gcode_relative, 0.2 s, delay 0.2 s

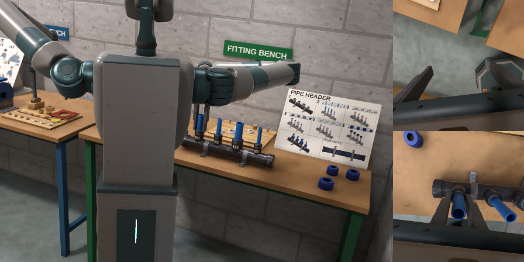R 438 -230 111, 0 0 -100, -52 -86 0, 33. L 569 448 179, 0 0 -100, 0 -100 0, 128. Base. Camera -1213 -61 717, 93 -9 -35, -6 -99 8

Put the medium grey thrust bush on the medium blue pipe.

T1 G91 G1 X0.0 Y-0.7 Z0.3 A-0.1 B0.1 C0.0 S46.3
